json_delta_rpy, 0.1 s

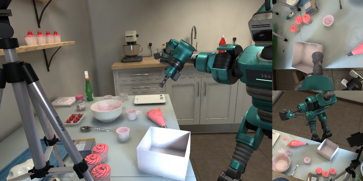R 387 -312 251, 61 -23 -76, -64 -71 -30, 40. Camera 958 201 477, -61 -73 -30, -75 66 -7

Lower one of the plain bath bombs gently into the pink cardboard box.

{"arm": {"position": {"x": -2.9, "y": -21.6, "z": -7.6}, "rotation": {"roll": -1.9, "pitch": 0.9, "yaw": -1.3}}}
